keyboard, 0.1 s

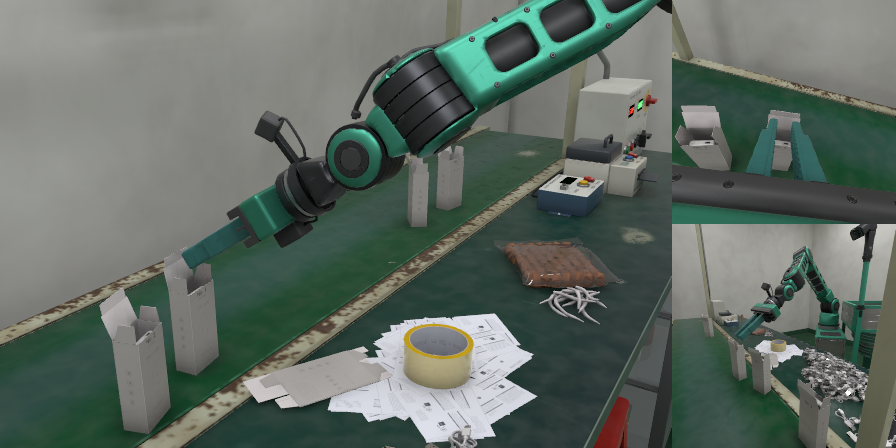R -176 327 803, -76 56 34, 41 1 91, 20. Camera 1248, 0 34 94, 100 1 0

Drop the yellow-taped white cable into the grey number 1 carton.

> d6 r19 s3 z23
